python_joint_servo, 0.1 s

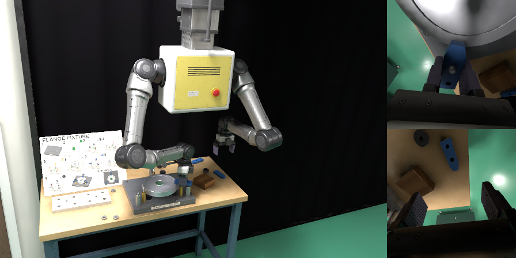R joints -46 12 0 136 9 -90 9, 120 -270 163, 0 0 -100, 0 -100 0, 94. L joints -34 20 -63 116 -21 -83 125, -30 40 101, -1 -1 -100, 86 -50 0, 30. Torso joints 620. Base. Camera -1325 610 945, 84 -40 -37, -40 -91 7
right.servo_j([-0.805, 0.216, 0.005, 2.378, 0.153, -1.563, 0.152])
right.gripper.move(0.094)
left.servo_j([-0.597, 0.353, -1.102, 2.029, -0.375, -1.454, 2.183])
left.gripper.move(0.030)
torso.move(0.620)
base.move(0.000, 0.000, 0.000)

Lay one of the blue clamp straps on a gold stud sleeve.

left.servo_j([-0.593, 0.350, -1.097, 2.006, -0.368, -1.433, 2.185])
left.gripper.move(0.000)
